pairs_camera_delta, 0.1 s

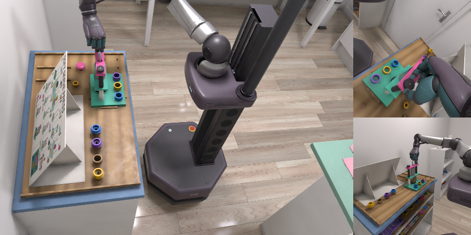R -321 -291 1264, -18 57 80, 47 76 -44, 14, tips 15 26 124, 15 65 125, 7 43 74, -10 41 65, -22 39 59. Base. Camera 1116, 17 -58 -79

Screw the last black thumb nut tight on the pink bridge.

position x=+0 y=+0 z=+0 grip=-14 thumb thumb_x=+3 thumb_y=+28 thumb_z=-10 index index_x=+5 index_y=-26 index_z=-11 middle middle_x=+0 middle_y=+0 middle_z=-3 ring ring_x=+0 ring_y=+0 ring_z=-3 little little_x=+1 little_y=+0 little_z=-3 | base forward=+0 left=+0 turn_left=+0.0
